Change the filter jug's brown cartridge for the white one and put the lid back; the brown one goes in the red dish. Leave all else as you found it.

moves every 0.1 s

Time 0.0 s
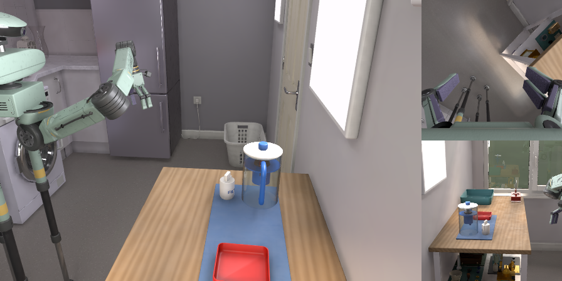C522 R422607597517599498561488422120e417578514

hold
B503499498
B512495491
B524490482
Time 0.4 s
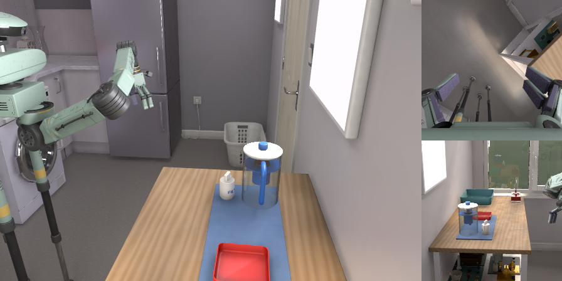C522 R426607594517598498560488421120e418578512

B537484473
B547479467
B553476462
B558473457
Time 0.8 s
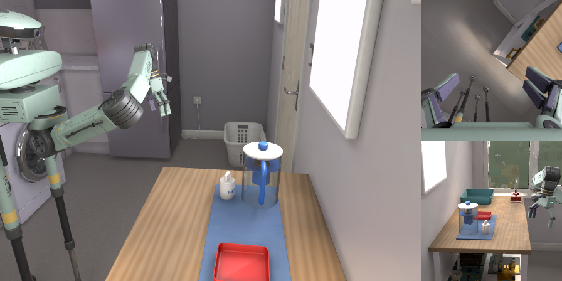C522 R450607570517599496552488415120e433578492

B561472455
B561472455
B557473458
B552476461
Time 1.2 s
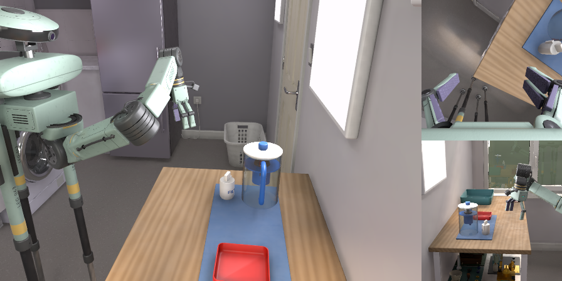C522 R477608537516599494541488409120e450578460

B545480467
B535485474
B524489482
B511495491
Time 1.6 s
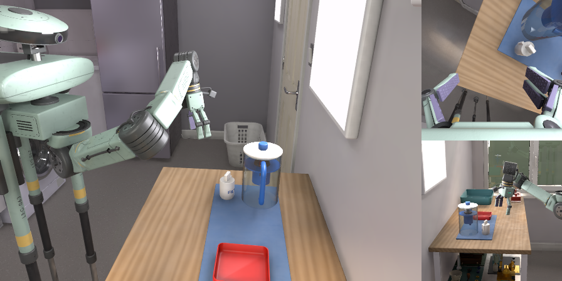C522 R490608517515599493534489407120e459578440

hold
hold
hold
hold
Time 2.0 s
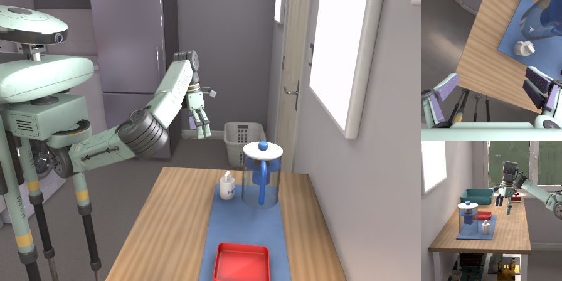C522 R489607517515599493534488407120e459578439

hold
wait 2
R504499499501501499500
R510498496504502496500e491496491
R519495492507504493500e482492483
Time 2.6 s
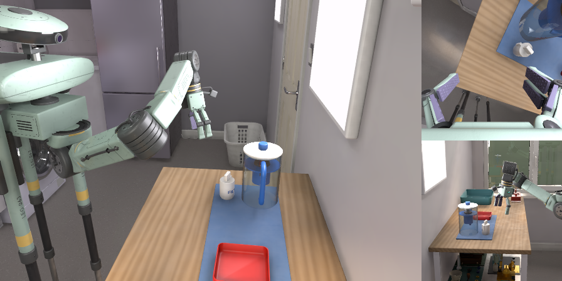C522 R491607517517598495533489406120e458578438

R527492487509505489500e474488477
R535488482511506486500e468487474
R539484476511507483500e462486472
R542479469511507480500e457485472
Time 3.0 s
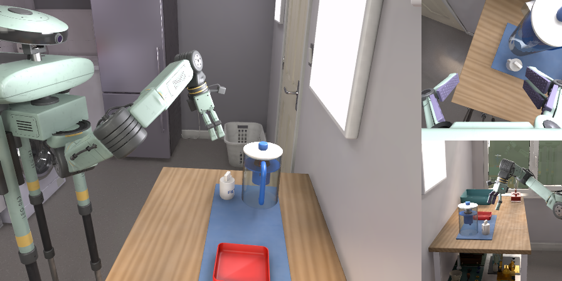C522 R504603510535594506524498403120e446572428

R542474464509506478500e453484474
R539471460507505478500e452484478
R534471459505504479500e454485483
R527472462503503481500e459487488
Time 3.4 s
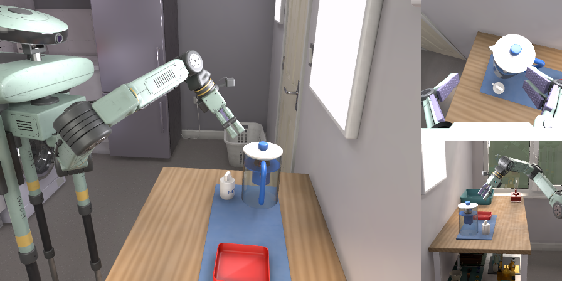C522 R520592495560579512517502401120e428566419

R520476468501502484500e465489492
R514482476500502487500e474492495
R508489485499501492500e485495497
Re493497499
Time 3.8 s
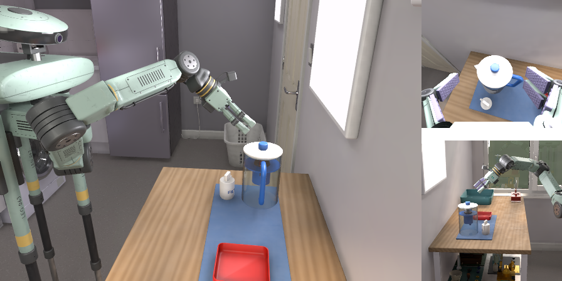C522 R526584484573567511515500401120e417563417

hold
hold
hold
R506507500500500500460e509509497
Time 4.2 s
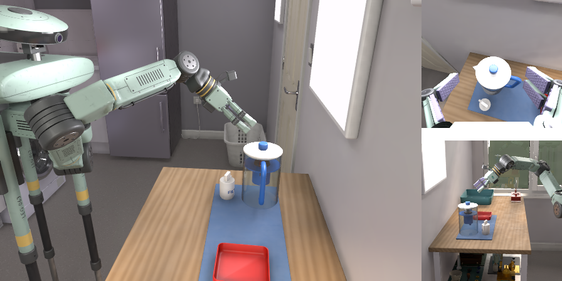C522 R527584484574566511515500401120e417562417

R513514500500500500460e520520494
R521522499500500500460e530530492
R523525499500500500460e533535493
R521525500500500500460e530535494
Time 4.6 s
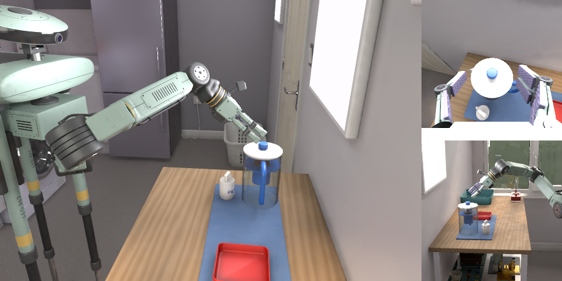C522 R535593484574567511515500401094e427573414

R517523501500500500460e525533496
R512518501500500500460e519527497
R508515501500500500468e512519498
R504509500e506510499
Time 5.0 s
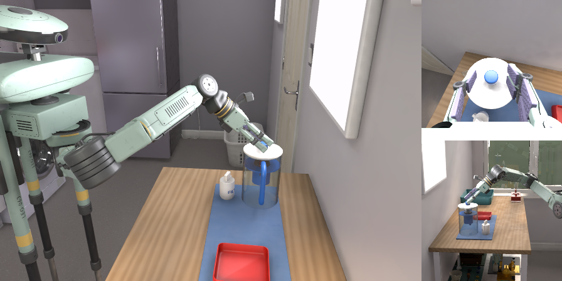C522 R539600484574567511515500401057e436584413

R501503501e501502500
hold
R500500500500500500460
R500500500500500500460
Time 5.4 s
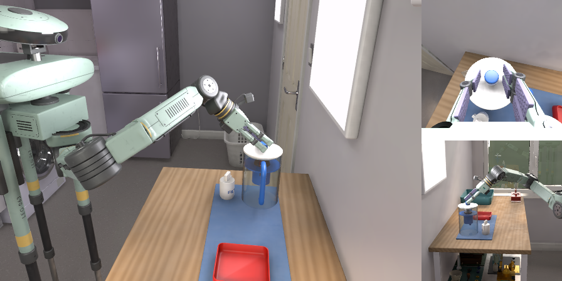C522 R540601484574567511515500401041e436585413

R500500500500500500460
R500500500500500500462
hold
hold
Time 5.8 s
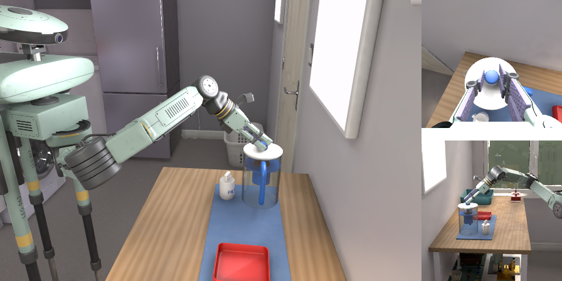C522 R540600484574567511515500401028e436585413

hold
hold
hold
R500497500
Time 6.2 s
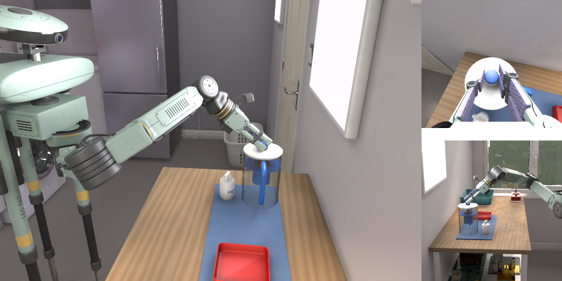C522 R540600484574567511515500401028e436585413

R500495500
R500492500
R500489500
R500486500
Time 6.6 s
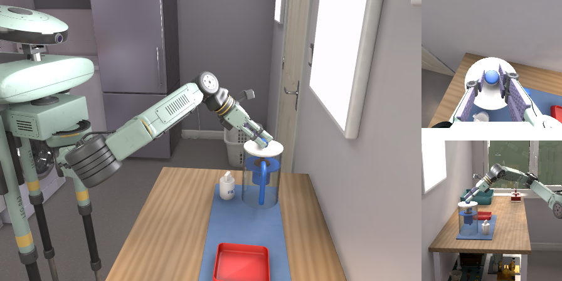C522 R540597484574567511515500401028e436584414

R499485500
R499490500
hold
hold
hold
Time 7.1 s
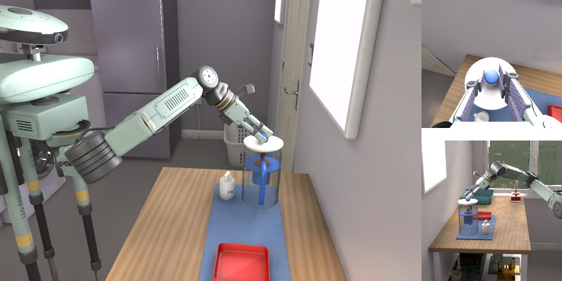C522 R539594484574567511515500401028e436582415

hold
R495500493500502500500
R489499484500503500500
R480498472500504500500
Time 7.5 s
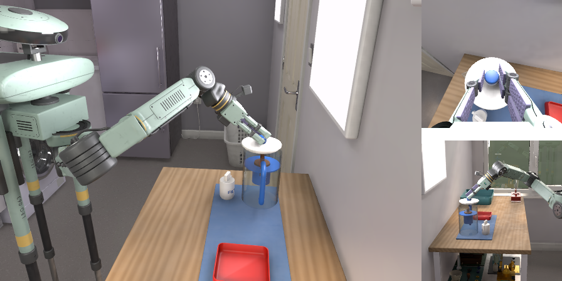C522 R537594480574567509512500401028e434582413

R473498463500505501500
R468498456500506501500
R467497455500506501500
R467498455500508501500
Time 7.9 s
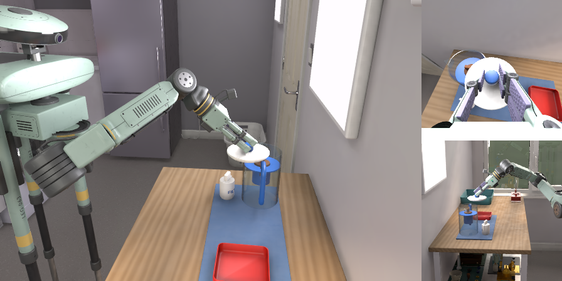C522 R524593463574567503504500400028e419584405

R469502457500510501500
R477520469500511501500
R487540482500511501500
R496553493500509501500
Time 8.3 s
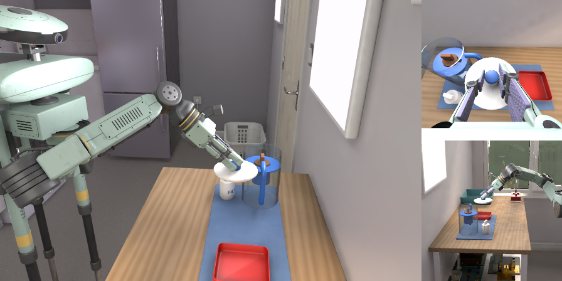C522 R516603452573568492489500401028e406588401

R498555497500507500500e499520494
R499557499500506500500
R499556500500507500500
R500554500500507500500
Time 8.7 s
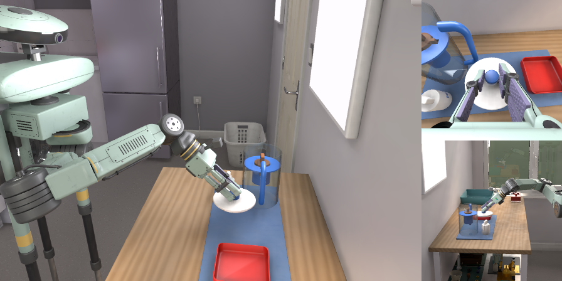C522 R516626451572567485480500402028e406596398

R500548500500506499500
R499537500500505499500
R499527500
R500518500
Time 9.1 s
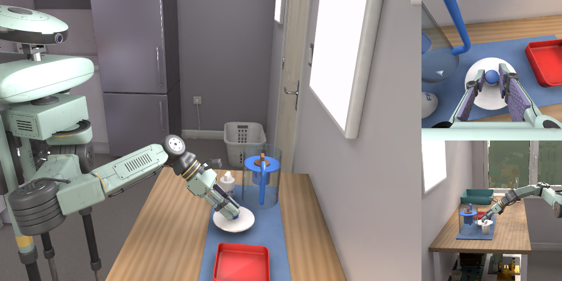C522 R516641451572566481474500403028e409603398

R500513500500501500510
R500508500500501500509
hold
hold
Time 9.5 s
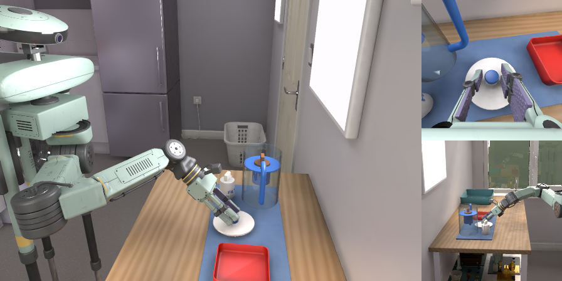C522 R516643451572566480473500404037e410605398

hold
hold
R500491500
R500481501499499501500
R503471504494493507500
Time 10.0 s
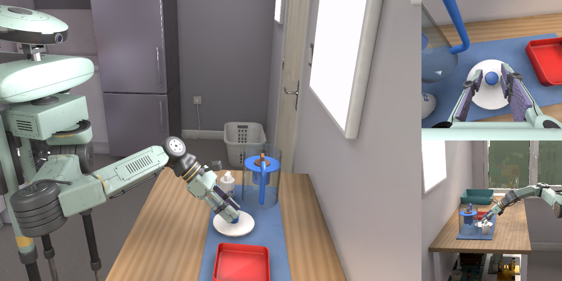C522 R516640451572567480474500404037e410603398

R506465507489486513500
R508461510486480517500
R508460511485478519500
R510457513486477519500e528472518
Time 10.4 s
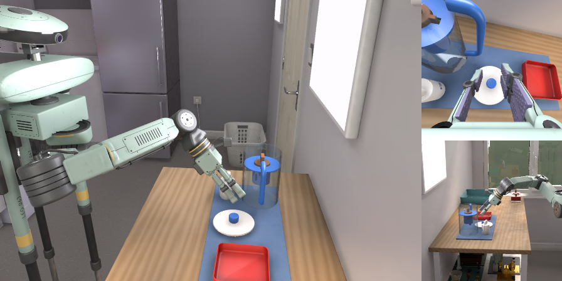C522 R519625454561578483500479402037e416587403

R511456514487476518497e535484519
R511456515489475518500e538487521
R512455516490474518500e543490525
R512462517491473517500e543491528
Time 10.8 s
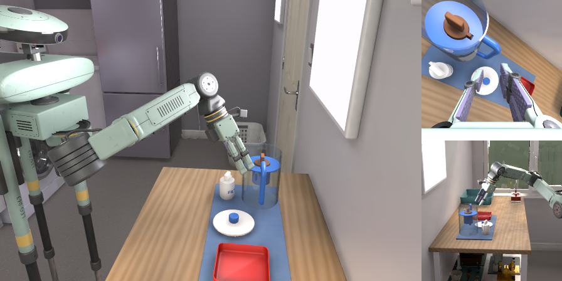C522 R523606461544589488540469414034e431581412

R513472517492472517500
R513483517493471516500
R513491517494471516500
R516498520496470516500
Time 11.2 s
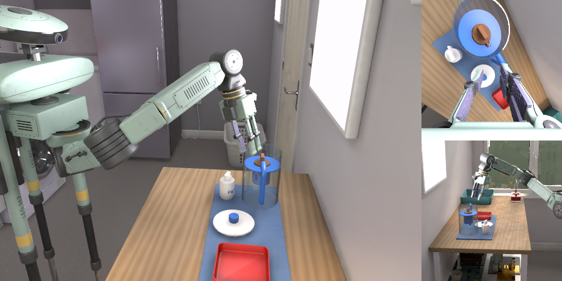C522 R528598468525596493576476440034e446577425

R520504525498470515500
R524508530499471514500
R525510531500473513500
R521509526501479510500
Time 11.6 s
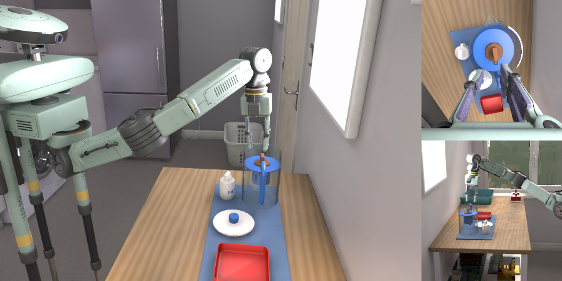C522 R537600479506600499597494476034e461578442

R516508520501485506500
R509504509500493502500
R503501503
R501500500500500500500
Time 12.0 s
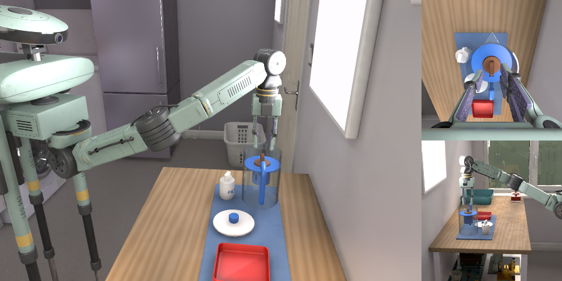C522 R541602485500600500600500490034e466579452

hold
hold
R500507500
R499515499500501499500
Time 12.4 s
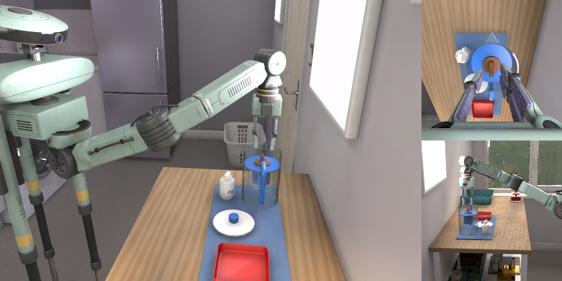C522 R541603485500600500600500490034e466579452

R499521499500502500500
R500521500
R500520501
R500517500
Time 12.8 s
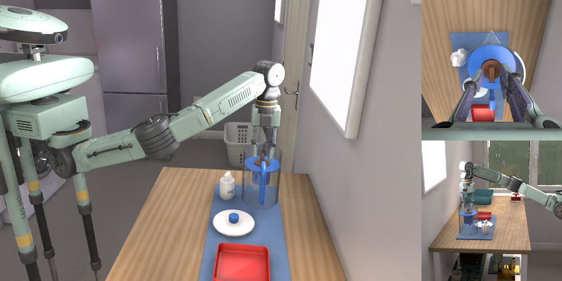C522 R541611485500600500599500488034e466584447

R500509499
R500503500
hold
R500500500500500500466
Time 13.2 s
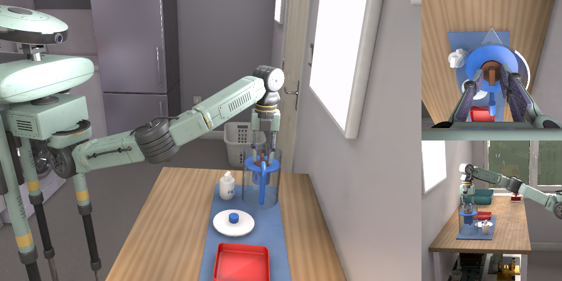C522 R541614485500600500599500488034e466585446

hold
hold
hold
hold
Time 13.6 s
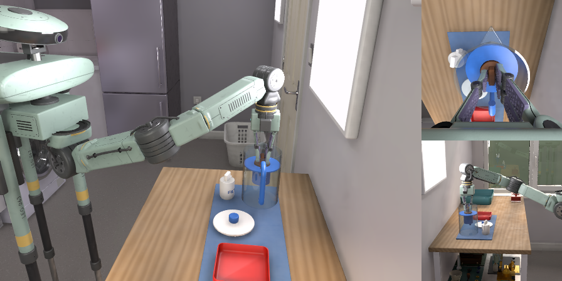C522 R541614485500600500599500488012e466585446

hold
hold
hold
hold
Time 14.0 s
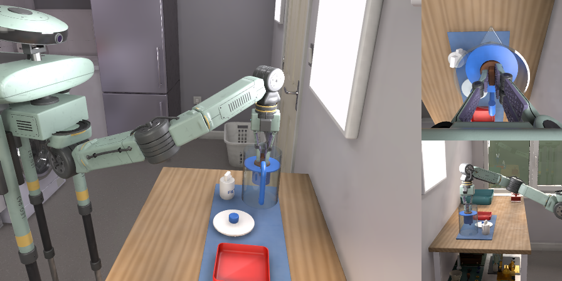C522 R541614485500600500599500488011e466585446

hold
hold
hold
R500497500
R500495500
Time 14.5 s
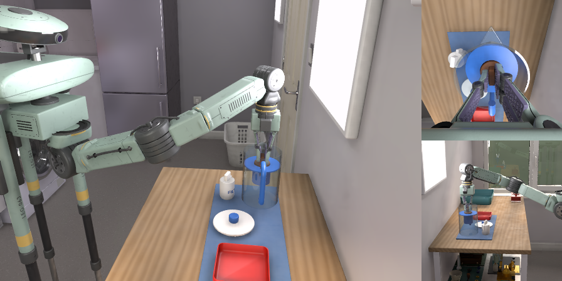C522 R541614485499600500599501488011e466585446

R500493500
R499492501
R499491501
R500490500
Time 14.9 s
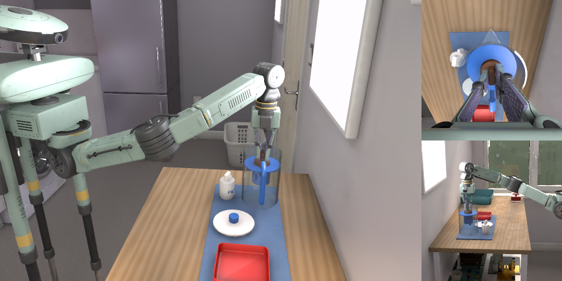C522 R541611485500600500599500488011e466584447

R500490500
R500492500
R499493500
R500492500
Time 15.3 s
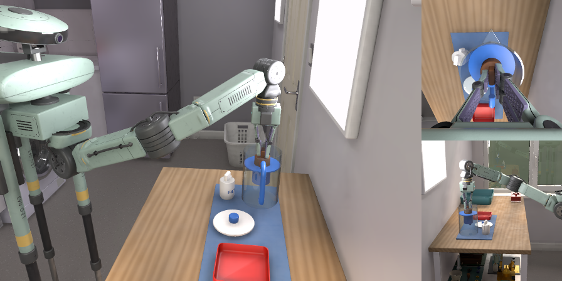C522 R541608485500600500599500488011e466582448

R500492500
R500492500
R499492500
R499492500
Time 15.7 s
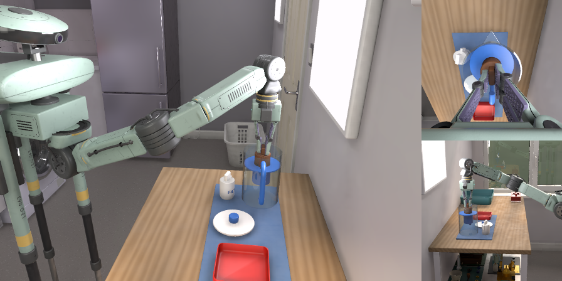C522 R541606485500600500599500488011e466581450

R500493500
R500493500
R500492500
R499492500
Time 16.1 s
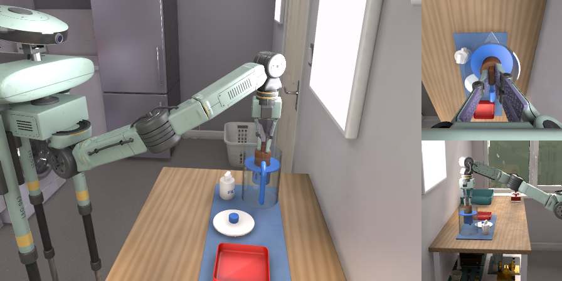C522 R541603485500600500599500488011e466580451

R499492500
R500492500
R500492500
R500492500
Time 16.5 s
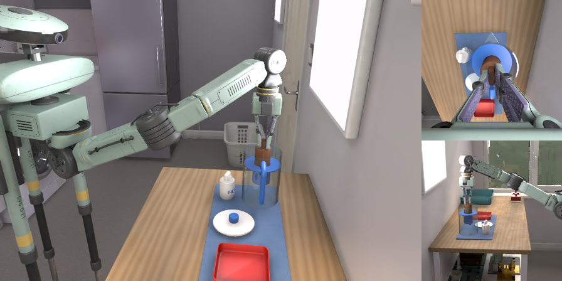C522 R541601485500600500599500488011e466578452

R499492500
R500493500
R500496501
hold
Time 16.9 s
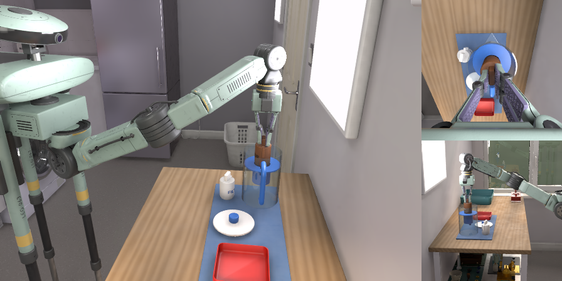C522 R541599485500600500599500488011e466577454

R500501500
hold
R500499499
R499491498500500499500
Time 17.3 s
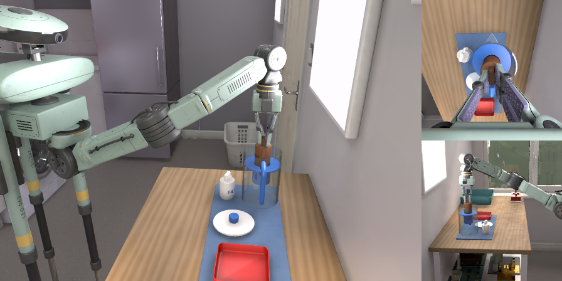C522 R541599484500600500599500488011e466577454

R499481496500500498500
R497469490499501495500
R496462483498502493500e485477497
R493463470497503491500e479478485
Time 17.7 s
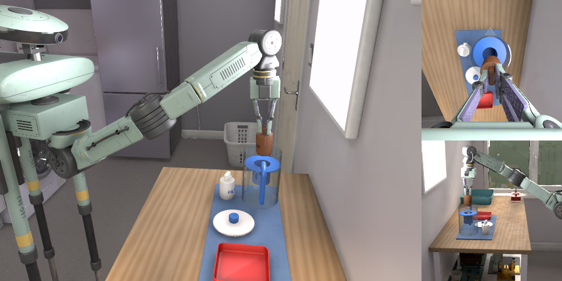C522 R540586479507600498599492487011e463571454

R490472460497503491500
R488487452498502492500
R487500450499502494500
R486512449499503496500
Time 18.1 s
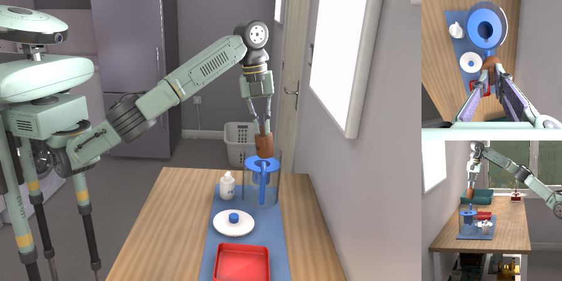C522 R535582460518598495597481483011e452568439

R487520452500503497500
R488525454
R488528456500502500500
R488531457501502502500
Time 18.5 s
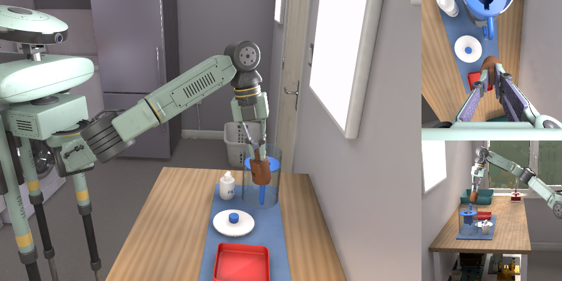C522 R530593441520598494596480480011e442574424

R488531459501502503500
R488533458501502504500
R488533458502503505500
R488533458502503506500
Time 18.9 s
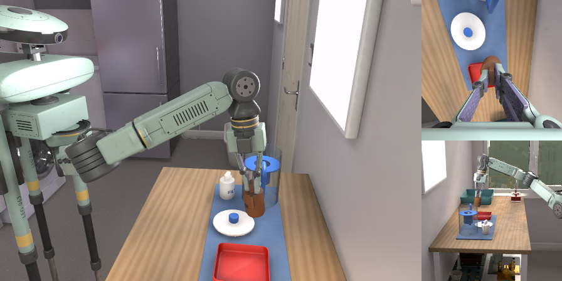C522 R526606424514599496596486476011e436581415

R488532459502502507500
R489531461502502508500
R489529463502502508500
R491523471502502506500
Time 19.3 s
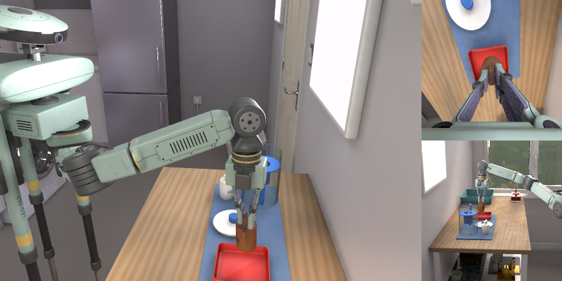C522 R521619408503600499596497474011e434588411

R494515481501501504500
R497507490e500500500
Re500496501
hold
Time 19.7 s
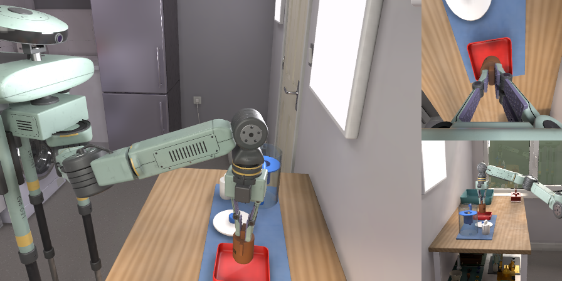C522 R520622405500600500596500473011e434589411

R500499500
R500501500
R500507500
R500514500
